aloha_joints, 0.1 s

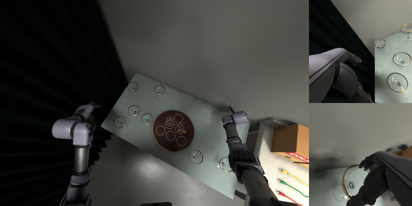R joints 15 25 36 -17 -41 82, 414 -624 101, 0 0 -100, 27 -96 0, 87, tips 15 -4 124, 25 97 126, 5 100 125, -11 40 66, -27 37 60. L joints -9 16 127 11 -80 9, 418 320 338, 0 0 -100, -100 0 0, 96, tips 15 12 123, 26 -105 124, 5 -106 125, -11 -40 66, -27 -37 60. Torso joints 698. Base. Head -3 69. Camera 216 -3 1011, 36 -2 -93, -5 -100 0
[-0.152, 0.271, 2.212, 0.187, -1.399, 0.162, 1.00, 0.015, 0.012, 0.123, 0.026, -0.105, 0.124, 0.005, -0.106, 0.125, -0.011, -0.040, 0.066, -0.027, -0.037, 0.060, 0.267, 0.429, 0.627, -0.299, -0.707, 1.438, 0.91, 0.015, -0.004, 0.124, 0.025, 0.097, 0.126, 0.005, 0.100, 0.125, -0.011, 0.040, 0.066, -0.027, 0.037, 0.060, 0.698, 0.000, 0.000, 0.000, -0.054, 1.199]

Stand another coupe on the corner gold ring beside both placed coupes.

[-0.152, 0.271, 2.212, 0.187, -1.399, 0.162, 1.00, 0.015, 0.012, 0.123, 0.026, -0.105, 0.124, 0.005, -0.106, 0.125, -0.011, -0.040, 0.066, -0.027, -0.037, 0.060, 0.267, 0.429, 0.627, -0.299, -0.708, 1.438, 0.80, 0.015, 0.000, 0.124, 0.025, 0.093, 0.126, 0.005, 0.094, 0.125, -0.011, 0.040, 0.066, -0.027, 0.038, 0.059, 0.698, 0.000, 0.000, 0.000, -0.055, 1.199]
